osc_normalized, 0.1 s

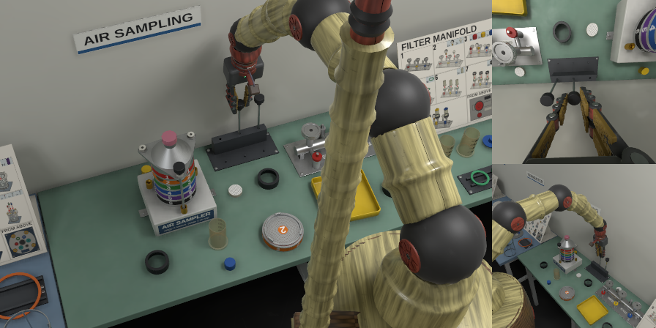R 748 310 188, 17 6 -98, -34 94 0, 26. Base. Camera -508 321 1500, 62 -1 -78, -2 -100 1

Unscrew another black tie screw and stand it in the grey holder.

[0.001, 0.001, -0.004, 0.000, 0.000, 0.000, 0.41, 0.000, 0.000, 0.000]
